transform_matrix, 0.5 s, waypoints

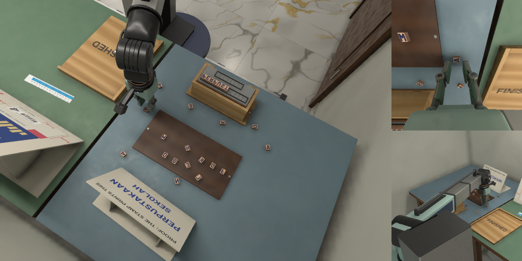R 329 -708 36, 0 0 -100, -100 -4 0, 26. Camera 603 -978 743, -13 36 -92, 86 50 7
matrix: 0.038 -0.999 0.000 0.329 -0.999 -0.038 0.003 -0.708 -0.003 -0.001 -1.000 0.036; gripper: 0.026

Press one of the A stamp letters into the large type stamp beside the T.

matrix: 0.037 -0.999 0.000 0.328 -0.999 -0.037 0.003 -0.709 -0.003 -0.001 -1.000 0.020
